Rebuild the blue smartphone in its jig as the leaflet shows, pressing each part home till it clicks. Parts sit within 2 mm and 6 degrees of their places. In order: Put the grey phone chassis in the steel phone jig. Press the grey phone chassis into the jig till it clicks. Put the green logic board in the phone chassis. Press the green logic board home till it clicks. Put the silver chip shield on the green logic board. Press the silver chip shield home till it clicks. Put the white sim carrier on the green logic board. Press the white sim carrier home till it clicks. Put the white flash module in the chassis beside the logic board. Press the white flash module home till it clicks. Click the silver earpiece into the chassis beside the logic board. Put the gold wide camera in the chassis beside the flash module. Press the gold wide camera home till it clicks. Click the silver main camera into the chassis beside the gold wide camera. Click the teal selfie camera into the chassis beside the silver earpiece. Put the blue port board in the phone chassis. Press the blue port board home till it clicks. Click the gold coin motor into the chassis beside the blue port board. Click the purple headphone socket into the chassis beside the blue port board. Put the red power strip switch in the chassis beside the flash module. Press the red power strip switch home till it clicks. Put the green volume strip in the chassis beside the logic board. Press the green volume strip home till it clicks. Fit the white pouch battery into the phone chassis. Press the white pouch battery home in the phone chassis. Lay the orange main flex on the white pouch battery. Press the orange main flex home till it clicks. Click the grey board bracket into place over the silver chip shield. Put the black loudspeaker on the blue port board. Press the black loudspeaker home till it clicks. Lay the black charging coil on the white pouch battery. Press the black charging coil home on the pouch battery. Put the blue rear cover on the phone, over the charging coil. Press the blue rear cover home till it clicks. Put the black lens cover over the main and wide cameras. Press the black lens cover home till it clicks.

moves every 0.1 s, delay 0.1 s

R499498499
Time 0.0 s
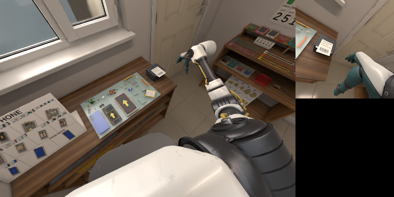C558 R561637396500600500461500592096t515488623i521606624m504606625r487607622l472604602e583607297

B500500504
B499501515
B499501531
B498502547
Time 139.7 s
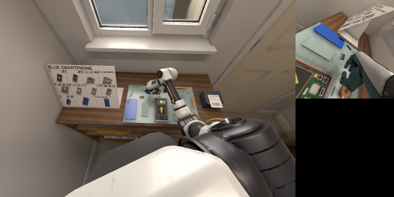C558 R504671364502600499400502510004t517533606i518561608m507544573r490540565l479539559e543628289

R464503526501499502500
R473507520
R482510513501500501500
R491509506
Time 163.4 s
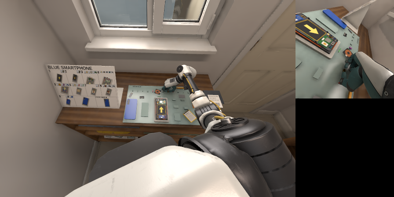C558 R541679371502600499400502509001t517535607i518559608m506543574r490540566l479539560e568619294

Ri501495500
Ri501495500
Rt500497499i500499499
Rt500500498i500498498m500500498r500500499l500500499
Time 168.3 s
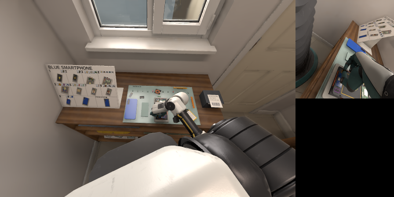C558 R517674318501600500400501509000t517535606i519555608m506544567r490541560l479540554e573631248

hold
R499500500
R499500500
hold
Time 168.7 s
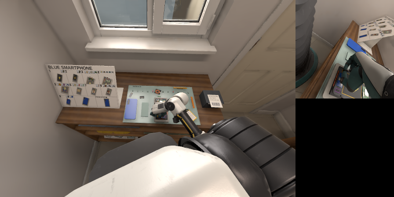C558 R517674318501600500400501509000t517535606i519555608m506543567r490541560l479540554e572631247

hold
hold
Rt500501500i500498499
Rt501500500i500499500
Rt500498500i500502500
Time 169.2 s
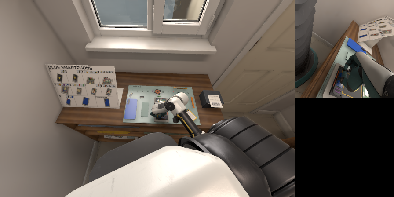C558 R517674318501600500400501509000t517535606i519555608m506543567r490541560l479540554e572631247

Rt500496500i500504500
hold
Rt499500500i499505500m500500501r500500501l500500501
Rt500501500
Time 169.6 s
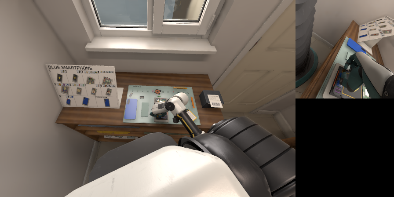C558 R517675318502600500400502509005t517531606i519558608m506543567r490541560l478540554e572631247

R501498500t500502500
R501497500m500500502r500500502l500499502
R501495500m500499503r500499503l501499503
R498495500m500500502l501499503
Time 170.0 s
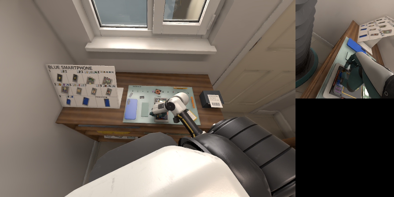C558 R517674318502600500400502509005t517533606i518561608m506543569r490541562l478540556e574630248

R497495501m500500502r500500502l500500502
R494496503500501501500m500500502r500500502l500500502
R490497505m500500502
R490499505500500501500m500500502
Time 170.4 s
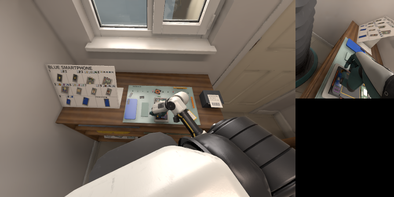C558 R516673319501600500400501510004t517533606i518561608m507543572r491540565l479539559e572631248

R492499503m500501502
hold
hold
R499499500
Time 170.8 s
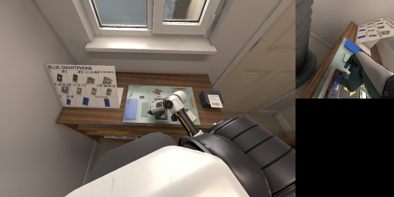C558 R514673320500600500400500509005t517533606i518561608m507544574r491540566l479539560e569632249

hold
hold
R499500496
R499502493
R499503493
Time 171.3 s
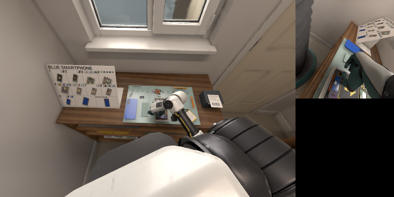C558 R514673319500600500400500509005t517533606i518561608m507544574r491540566l479539560e569632247

R499503497
R499503500
R500503500
R499502500
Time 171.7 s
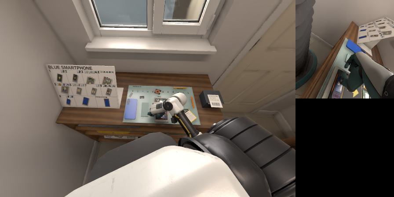C558 R514674318500600500400500509004t517533606i518561608m507544574r491540566l479539560e569632247

hold
R499501500
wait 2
R499496500t500499502
R499490500
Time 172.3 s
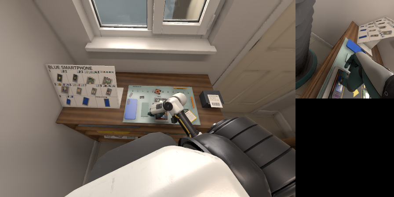C558 R514674318500600500400500509004t517533606i518561608m507544574r491540566l479539560e569632247

R499486500
R499485500t500500499
R499490500
hold
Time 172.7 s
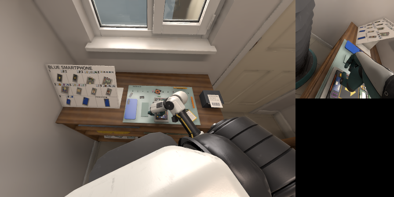C558 R514670318500600500400500509005t517533606i518561608m507544574r491540566l479539560e571631248

hold
hold
B500500495
B499500481
B499499464
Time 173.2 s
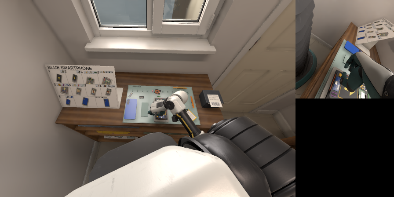C558 R514670318500600500400500509005t517533606i518561608m507544574r491540566l479539560e571631248

B499499454
B499499456
B499499470
hold
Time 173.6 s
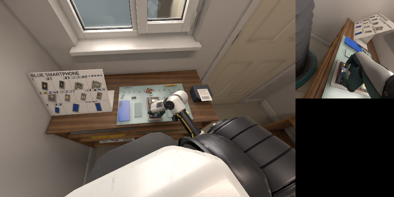C558 R514670318500600500400500509005t517533606i518561608m507544574r491540566l479539560e571631248

hold
hold
R495494508 B500500500
R492490516500499500500
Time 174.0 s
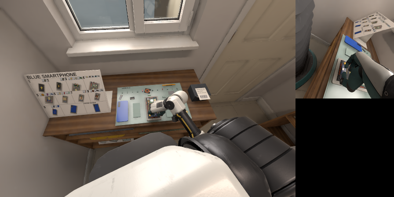C558 R514669319500600500400500509005t517533606i518561608m507544574r491540566l479539560e570632248

R486490531500498499500
R481494542500497499500
R476496553500496499500
R475498556500496499500
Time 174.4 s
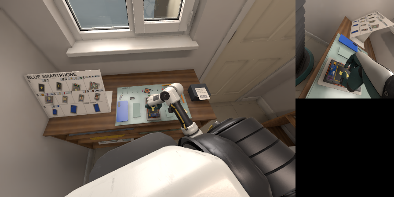C558 R507667333501600500400501506005t517533606i518561608m507544574r491540566l479539560e558635263

R474498558500496499500
R475498558500496499500
R474497558501496499500
R476499556501496499500
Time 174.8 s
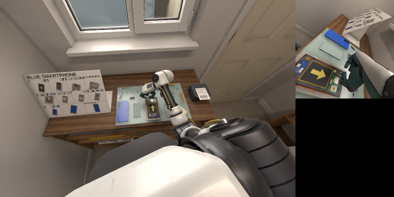C558 R498667355502600499400502500005t517533606i518561608m507544574r491540566l479539560e541631284

R476505552501496499500
R480511547501497499500
R485518533501498499500
R492521519
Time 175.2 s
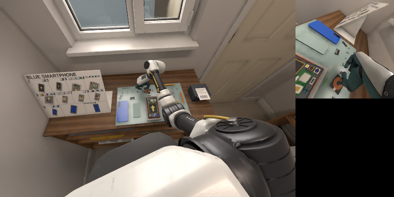C558 R491671373503600499400503496005t517533606i518561608m507544574r491540566l479539560e529620301

R496517506
R499509502
R500502500
hold
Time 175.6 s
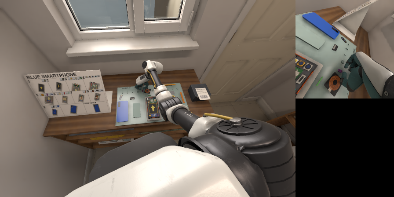C558 R490676375503600500400503495005t517533606i518561608m507544574r491540566l479539560e527618303

hold
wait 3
R500498498
R501498498
hold
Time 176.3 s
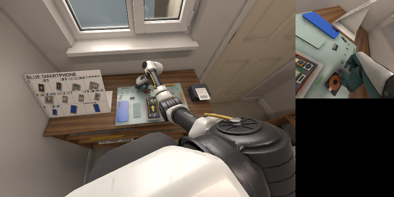C558 R490676375503600500400503496005t517533606i518561608m507544574r491540566l479539560e527618302

hold
hold
R500499495501499500500
R500501493
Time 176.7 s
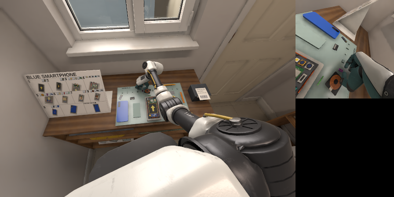C558 R490676375503600500400503495005t517533606i518561608m507544574r491540566l479539560e528618302

R501504492
R500504495
R500503497
hold
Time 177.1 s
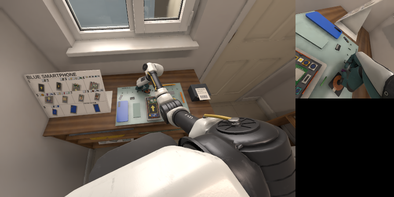C558 R491678373503600500400503495005t517533606i518561608m507544574r491540566l479539560e528620300

hold
R500499499
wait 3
Rt500505500i500495500
hold
Ri500495500
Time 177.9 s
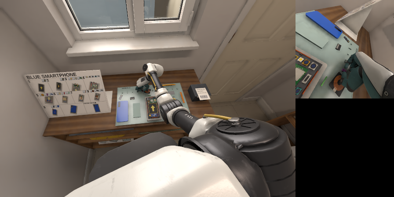C558 R491678373503600500400503495001t517535606i518559608m507544574r491540566l479539560e528620300

Ri501495500
Ri500495499
Rt500497500i500498499
Rt501500499i501498498m500500498r500500498l500500498
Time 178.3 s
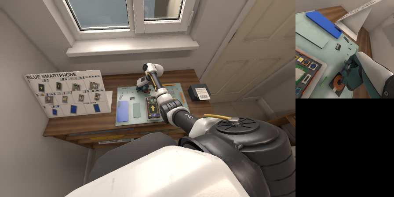C558 R491678373503600501400503495000t517536607i519555609m507544574r491540566l479539560e528620300

Rt501501498m500500497r500500497
Rt500503499i500497499m500500497l501500497
R499497499i500497499m500500497r500500497
R499496499m500500497l500500498
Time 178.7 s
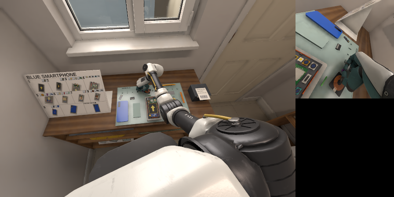C558 R491678373503600501400503495000t517535606i519554608m507544571r491540563l479539557e528620300

R499495499m500500497r499501498l500501498
R500493499
R500491498
R500491498
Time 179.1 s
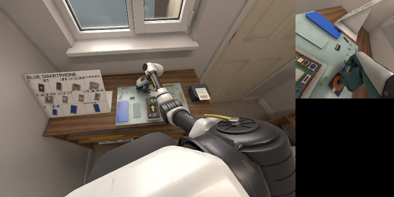C558 R491677373503600501400503495000t517535607i519554608m507544568r490541561l479540555e528620300

hold
hold
hold
R502491495
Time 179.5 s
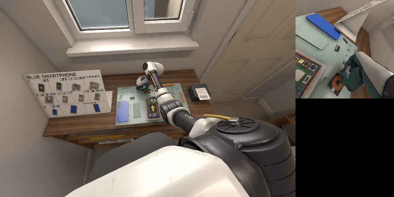C558 R491675373503600501400503495000t517535607i519554608m507544568r490541560l479540555e529620300

R505484489
R512483476
R518486464
R523492454
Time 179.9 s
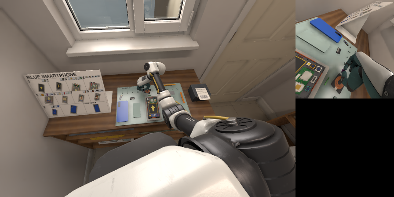C558 R495671365503600501400504495000t517535607i519554608m507544568r490541560l479540555e534626293

R525496451499501500500
R526499448
R527499448499501500500
R526499448
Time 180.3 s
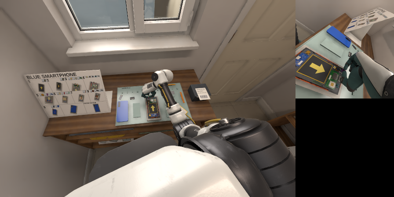C558 R504670347503600501400504496000t517535607i519554608m507544568r490541560l479540555e548633277

R526499448499501500500
R525500451
R524501454
R519504463
